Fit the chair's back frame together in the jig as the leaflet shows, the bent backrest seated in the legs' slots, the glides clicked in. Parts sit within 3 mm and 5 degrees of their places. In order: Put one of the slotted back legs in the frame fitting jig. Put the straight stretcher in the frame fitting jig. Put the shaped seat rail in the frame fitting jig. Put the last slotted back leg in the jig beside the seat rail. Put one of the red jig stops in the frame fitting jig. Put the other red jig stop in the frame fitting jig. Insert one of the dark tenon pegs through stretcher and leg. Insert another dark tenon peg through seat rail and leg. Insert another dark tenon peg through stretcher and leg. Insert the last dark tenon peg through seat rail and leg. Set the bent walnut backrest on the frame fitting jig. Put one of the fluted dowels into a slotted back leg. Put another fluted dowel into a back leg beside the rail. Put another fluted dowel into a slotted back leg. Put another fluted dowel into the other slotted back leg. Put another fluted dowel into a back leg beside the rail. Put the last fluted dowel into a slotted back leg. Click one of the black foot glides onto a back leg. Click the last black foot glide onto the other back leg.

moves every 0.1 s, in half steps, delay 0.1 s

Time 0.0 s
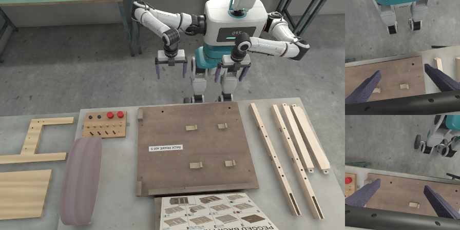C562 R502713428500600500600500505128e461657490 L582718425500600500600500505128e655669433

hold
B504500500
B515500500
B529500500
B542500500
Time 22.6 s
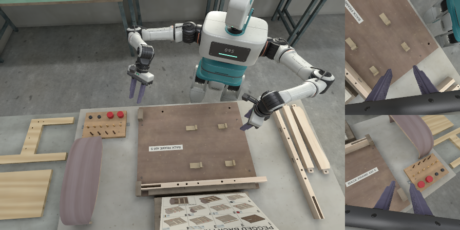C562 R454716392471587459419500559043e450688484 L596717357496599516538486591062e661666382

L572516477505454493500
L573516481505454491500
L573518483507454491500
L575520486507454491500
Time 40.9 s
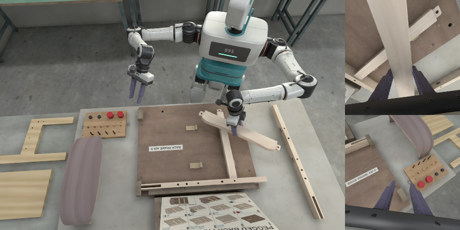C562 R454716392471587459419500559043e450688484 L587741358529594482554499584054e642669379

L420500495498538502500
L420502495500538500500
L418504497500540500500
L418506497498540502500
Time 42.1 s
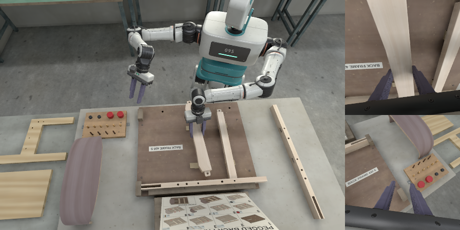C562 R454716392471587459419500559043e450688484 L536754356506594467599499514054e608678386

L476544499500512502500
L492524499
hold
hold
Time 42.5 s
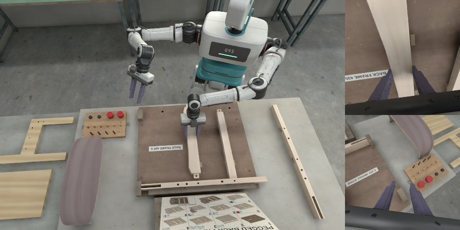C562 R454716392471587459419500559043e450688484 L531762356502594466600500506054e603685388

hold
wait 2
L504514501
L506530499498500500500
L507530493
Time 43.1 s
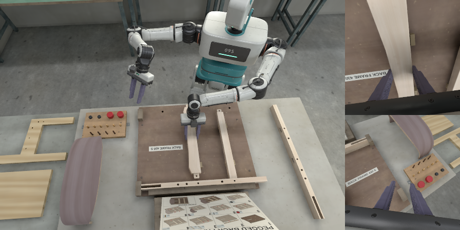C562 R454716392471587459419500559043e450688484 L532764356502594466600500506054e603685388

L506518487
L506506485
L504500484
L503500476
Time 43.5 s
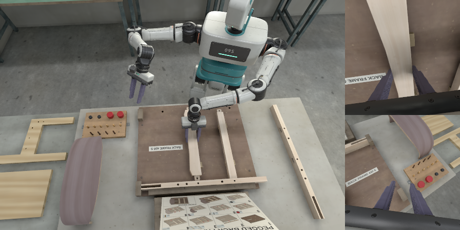C562 R454716392471587459419500559043e450688484 L533768354502594466600500506054e604688388

L502500470
L502498470
L503498474
L502498484
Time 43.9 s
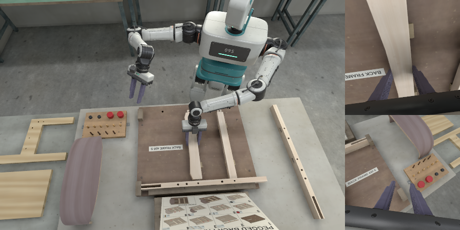C562 R454716392471587459419500559043e450688484 L533768348502594466600500506054e603689388

hold
hold
L500498498
L500500500500500500514
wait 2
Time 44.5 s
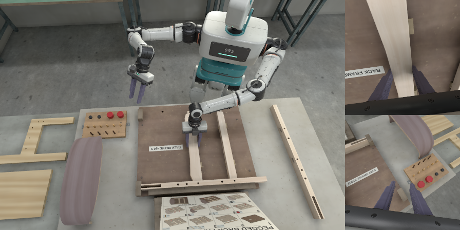C562 R454716392471587459419500559043e450688484 L533768347502594466600500506054e603689388

hold
hold
hold
L500496502
L500476502
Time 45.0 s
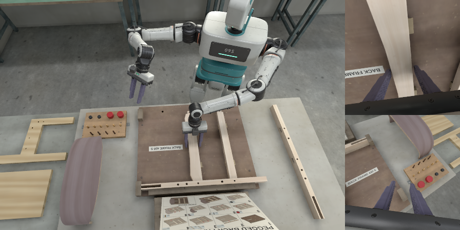C562 R454716392471587459419500559043e450688484 L533768347502594466600500506068e603689388

L502454500
L518444498
L540446499502500500479
L577462496
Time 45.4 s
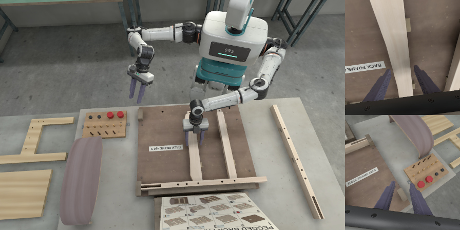C562 R454716392471587459419500559043e450688484 L535760347502594466600500506068e606684386

L610480494502498498500
L624492494
L626496494504498501500
L626498494
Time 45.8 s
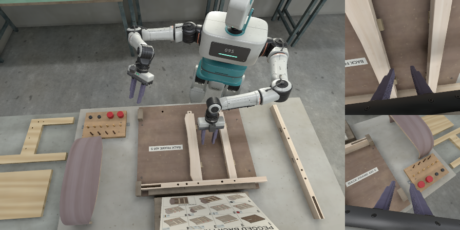C562 R454716392471587459419500559043e450688484 L556754346502594467600500507047e628678379

L626500492
L626502492504498499500e616486511
L626502494e610488521
L624500494e611498529
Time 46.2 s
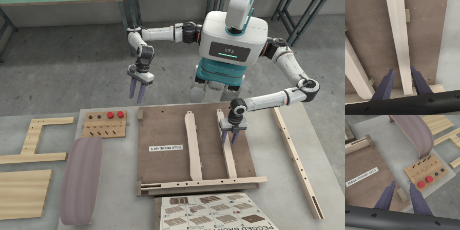C562 R454716392471587459419500559043e450688484 L583754344501595469600501507047e655675378

L624502494504498499500
L624502492
L624504494
L624502494502498498500
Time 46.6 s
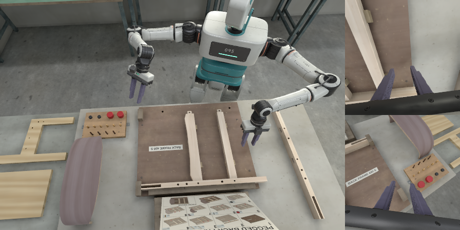C562 R454716392471587459419500559043e450688484 L611754343502596470600501508047e680676387

L624504494
L624506494
L624506492502498498500
L624506492504498499500
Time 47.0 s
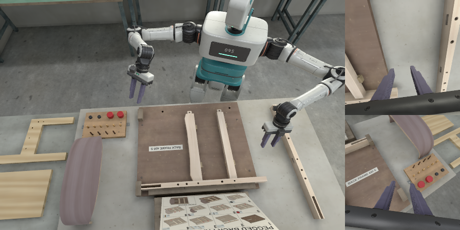C562 R454716392471587459419500559043e450688484 L642755341502596472600501509047e703681405

L622510494
L616512495
L606514494502498498500
L579516494
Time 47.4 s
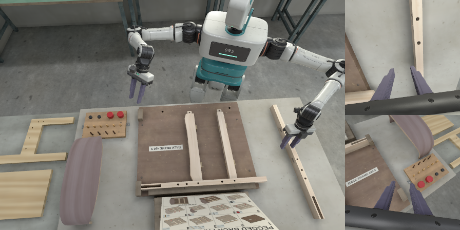C562 R454716392471587459419500559043e450688484 L665757340502596473600501509047e711684416

L549516496
L522510499
hold
hold
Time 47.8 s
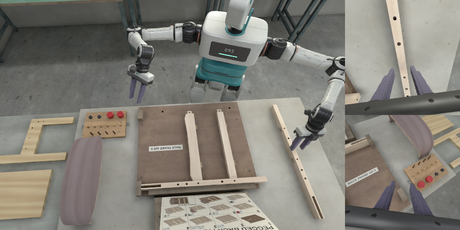C562 R454716392471587459419500559043e450688484 L677760339503597475599500510047e713686421

L500500500
L500502500
L500516500
L500532500
L502540500
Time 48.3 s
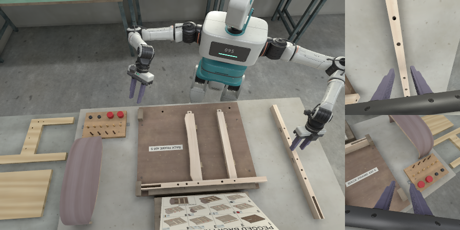C562 R454716392471587459419500559043e450688484 L677761339503597474599500510047e713686420

L502540502
L500532502
L500522500
hold
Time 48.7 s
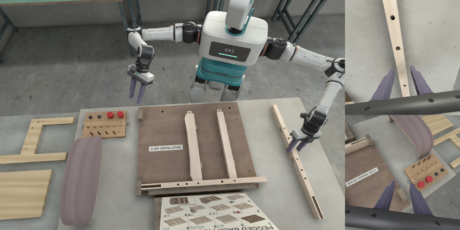C562 R454716392471587459419500559043e450688484 L677770339503597475599500510047e713687419

L500502500
hold
L500500500500500502460
L500500500500500502460
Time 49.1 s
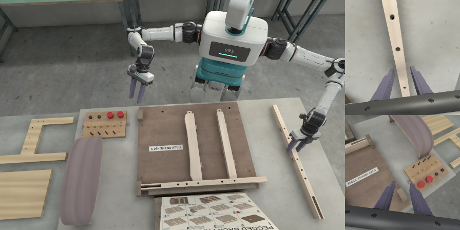C562 R454716392471587459419500559043e450688484 L677771339503597474599500510047e713687419

L500500500500500500460
L498500500500500500466
L500500500
Le502494498
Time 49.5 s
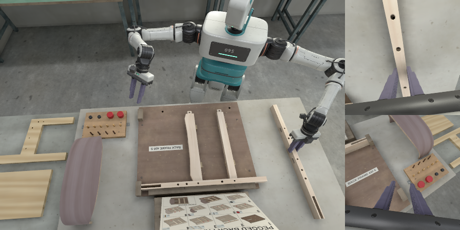C562 R454716392471587459419500559043e450688484 L677771339502597474599500510025e713687420

hold
hold
hold
hold
hold
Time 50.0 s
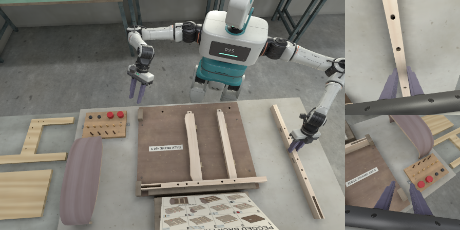C562 R454716392471587459419500559043e450687484 L677771339502597474599500510025e713686419

hold
L500480500
L498456502
L490426503498504500500
L479408509498508500500
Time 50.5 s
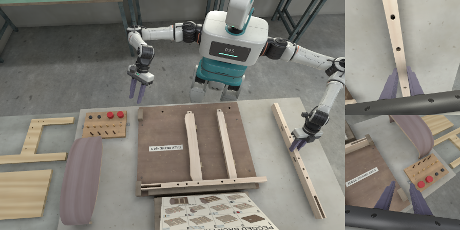C562 R454716392471587459419500559043e450687484 L676762340502597475600500509025e713685421

L463406517498512500500
L446414525498518500500
L433426534498524500500
L422436540500526500500
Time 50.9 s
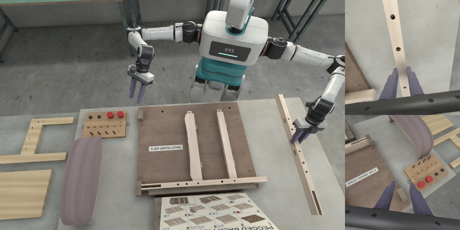C562 R454716392471587459419500559043e450687484 L668746344499597474600500499025e714684422

L416448543500528500500
L412456543500530500500e486478480
L409462546500532500500
L409466546498532500500
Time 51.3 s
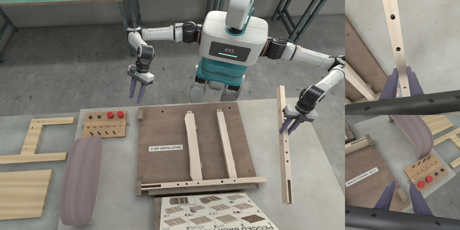C562 R454716392471587459419500559043e450688484 L647734355494597475596500473025e711679416

L407474548500532502500
L405480550500532502500
L405484550500532500500e465468457
L405486550500532500500e458466454
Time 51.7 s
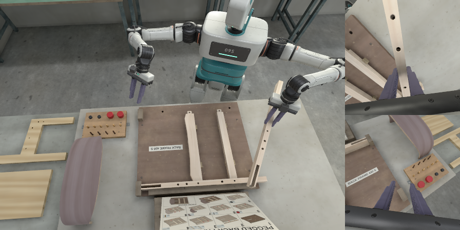C562 R454716392471587459419500559043e450688484 L629730365488597477588499453025e706676410

L405488550500532502500e452470453
L405492550500534502500e446472452
L405496550500534502500e440468454
L405500550500532502500
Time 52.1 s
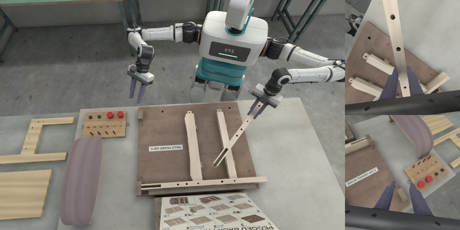C562 R454716392471587459419500559043e450688484 L608729376483597481574499433025e695669400

L407504550500532500500
L407506550502534500500
L407510550502532502500e414486460
L407514550500532502500e410486466
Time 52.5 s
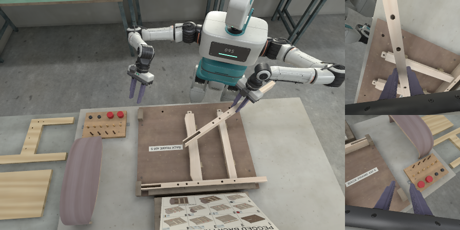C562 R454716392471587459419500559043e450688484 L587730387479597486554500416025e678664389

L409520550498532502500e407494470
L409524548500532502500e405504473
L411530547500530502500e406510479
L415538545500528502500e405516485
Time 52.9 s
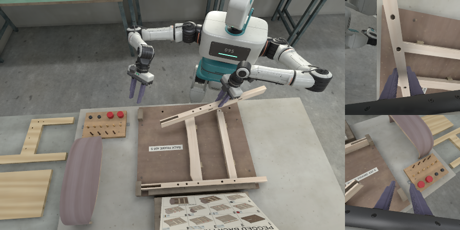C562 R454716392471587459419500559043e450688484 L567736398476597492532500405025e657662382

L420548542500528502500e409526490
L426556539500526502500e418532493
L441568531500520502500e430540497
L457572521500514502500e446542499
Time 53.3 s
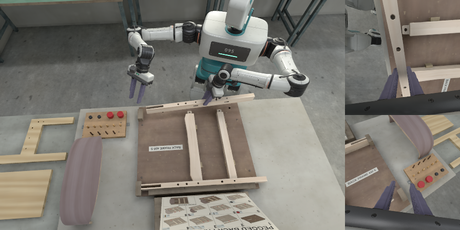C562 R454716392471587459419500559043e450688484 L550748408475597497512500401025e636668379

L474560511500508500500e466534500
L487540504500504500500e482524500
L496518501e494512499
Le500500500
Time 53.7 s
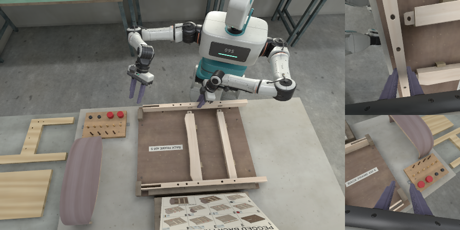C562 R454716392471587459419500559043e450688484 L544760410474597499506500400025e627676379

L502498498
hold
hold
hold
L498514498
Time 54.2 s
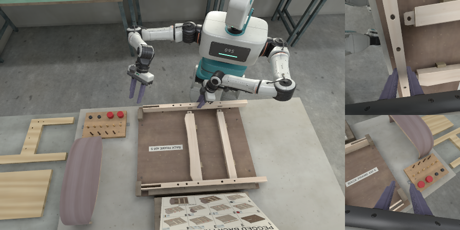C562 R454716392471587459419500559043e450688484 L544760410474597499506500400025e627675379

L495528495500500502500
L495526491
L498516486
L498506484
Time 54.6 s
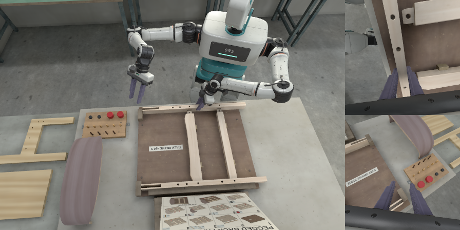C562 R454716392471587459419500559043e450688484 L544765409474597499506500400025e627678379

L499500480
L501500474
L504500472
L504500470
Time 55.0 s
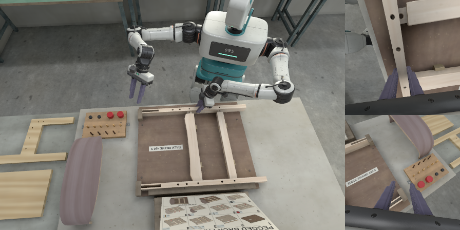C562 R454716392471587459419500559043e450688484 L543765405474596499506501400025e628679379

L501498474
L500498486
hold
hold
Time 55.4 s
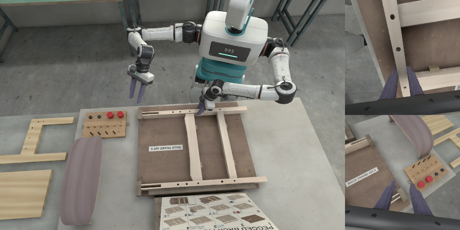C562 R454716392471587459419500559043e450688484 L544765401474596499506501400025e630680378

L501498494
R496500499
R480492501502498498500 L501498496
R457488502506496497513 L500500498500500500518
R431496505509494495500 L500500500
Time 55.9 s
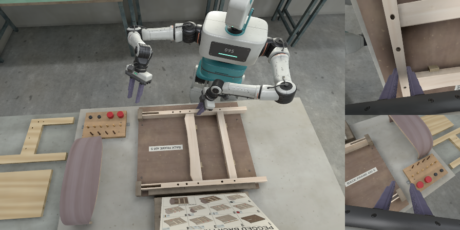C562 R449715392472588461418500558043e450688484 L544765401474596499506501400025e630680378

R412508509511492493500 L500496500
R402522509511490493500 L500476500
R404534508511490493500 L500454502
R410546508511492495500 L502434500
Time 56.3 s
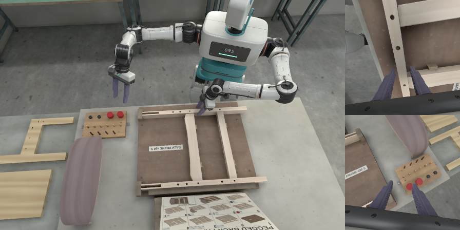C562 R431718394479592466415500552056e450688485 L544762401473596499506501400043e630679378

R414556507511492495500 L506422497500498500500
R425570506508492497500 L520406486500490502500
R435582505508494497500 L538396475498484502500
R447590505506496499500 L558402461496474503500e573442512
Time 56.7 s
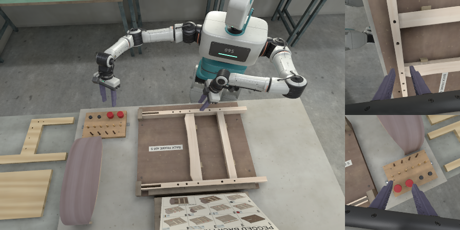C562 R414732395486595472412501547056e450690481 L547743399472596497511500401043e635670379

R459594503504496499500 L573418449496466503500e589452516
R471596502 L587434441495460505500e600468519
R482590500502498500500 L595446436495458505500e608480524
R490568501 L600456432495456505500e603488530
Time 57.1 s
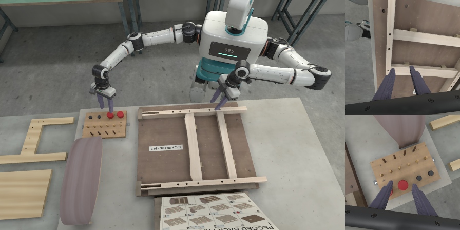C562 R405754396488596475410501544056e451696478 L566724386471594484540497409043e660659384

R496544499 L602464431493454505500e598496535
R500522500 L604470429493454505500e594506539
L604474429493452505500e588514540
L606480429493452505500e579516543
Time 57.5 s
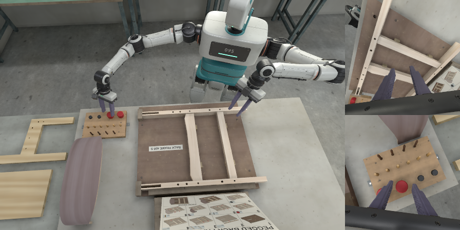C562 R404761396488596475410501544056e451697477 L586718372473592472566496425043e677659390

L608486428493452505500e573520544
L608490430493452505500e565524543
L608494430493452505500e557530540
L604500433493454505500e549526539
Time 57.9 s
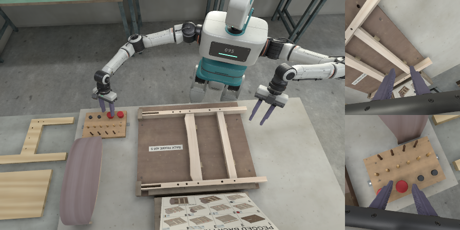C562 R405760396488596475410500544056e451697478 L610715357481589459589498454043e694664400

L595504440493458505500
L571508455496470503500
L546512472498480502500
L522508487498490500500
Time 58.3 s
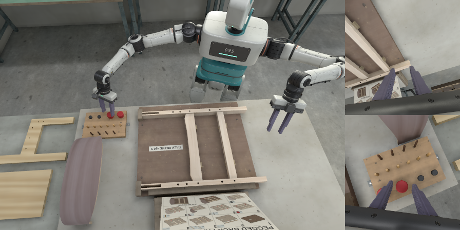C562 R405760396488596475410500544056e451697478 L628716345490587452598500480043e702670407

hold
L500500500
hold
R500504498
R500520498
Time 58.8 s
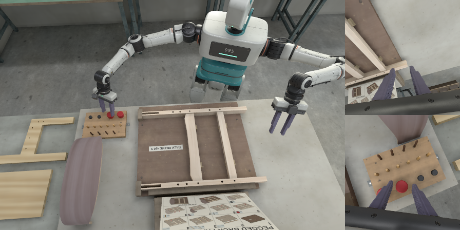C562 R405760396488596475410500544056e451697478 L630716344491587451598500482043e703671408

R500536498502500500500
R500538500
R500530500
R500516500
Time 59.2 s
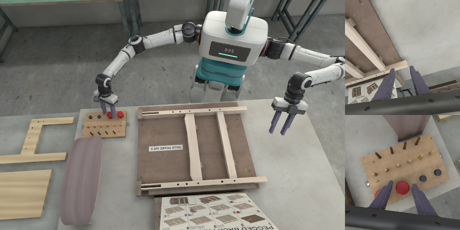C562 R405767396488596476410500544056e452699476 L630717344491587451598500482043e703671408

hold
hold
R500498500500502500460
R500498500500502500460
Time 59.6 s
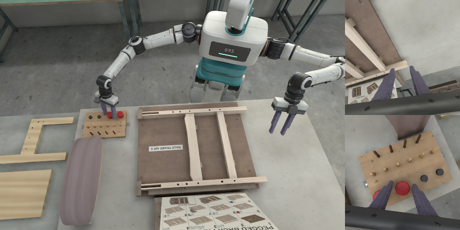C562 R405769396488596476410500545056e452700476 L630716344491587451598500482043e703671407

R500500500500500500460
hold
R500500500500500500460
R500500500500500500490
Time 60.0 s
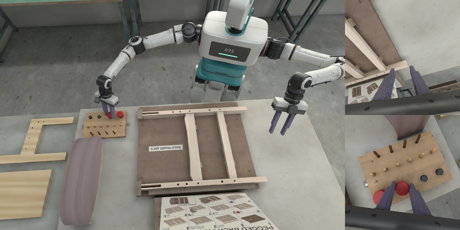C562 R405769396488596476411500545038e452700476 L630716344491587451598500482043e703671407

R500500500500500500490
R500500500500500500490
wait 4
R500478500
R504454501500498500500
R520428503500488500500 L500500500
R540414503500478500500
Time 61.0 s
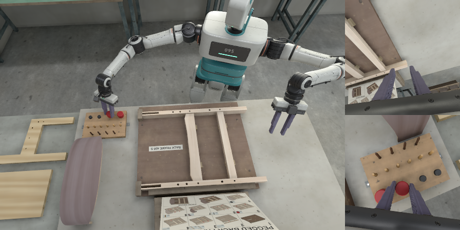C562 R405764396488596476410500544038e452698477 L630716344491587451598500482043e703671407

R564422504500466500500
R584440507500456500500
R592456508500452498500
R594470508502452498500
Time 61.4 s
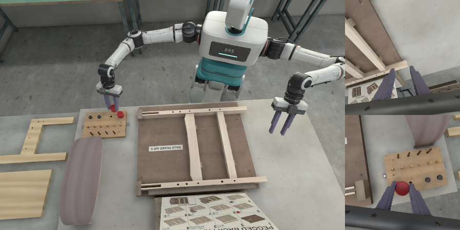C562 R420746397494596473401499517038e450693486 L630717344491587451598500482043e703671407

R592478508500450498500
R594484508500450498500
R594488508500450498500
R594490508502452498500
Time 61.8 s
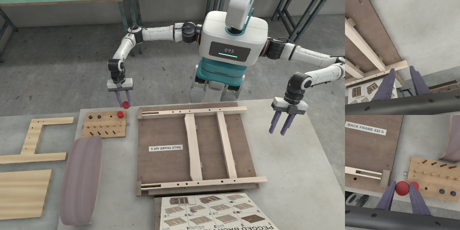C562 R438742399503596473401499485038e450692490 L630716344491587451598500482043e703671407

R591492510500452498500
R592494508500450498500
R591498510500450498500e499496492
R591498510500452500500
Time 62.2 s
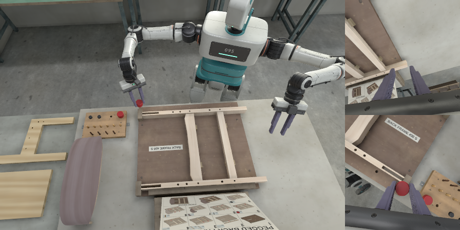C562 R458740401513596476414499450038e450691490 L630716344491587451598500482043e703671407

R591498510500452500500
R591500512500452498500
R591502510502452498500
R589504512502452500500
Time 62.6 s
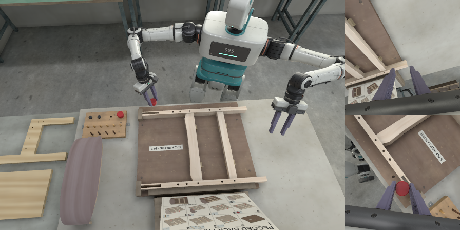C562 R479740403521596482438499422038e450692487 L630716344491587451598500482043e703671407

R589504512500452500500
R589504512500452498500
R589504512500452498500
R587506512500452498500
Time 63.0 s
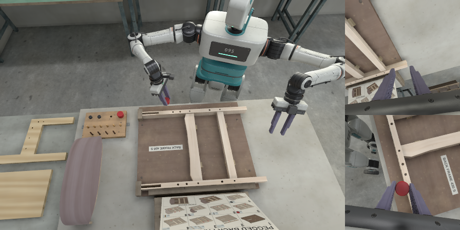C562 R499741406526596492471500404038e451695477 L630716344491587451598500482043e703671407

R587508512500452500500
R589508512500452500500e521512432
R587508512500452498500e528512429
R587510512500452498500e532516430
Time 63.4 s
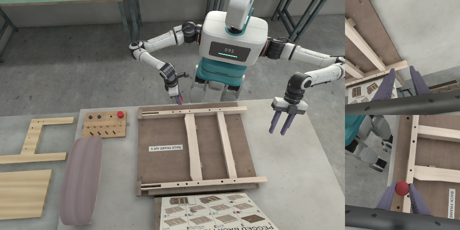C562 R520743408527596503512500401038e456699459 L630717344491587451598500482043e703671407

R587512512500452500500e540512423
R587510512500452500500
R585512511500452498500
R585514511500452498500
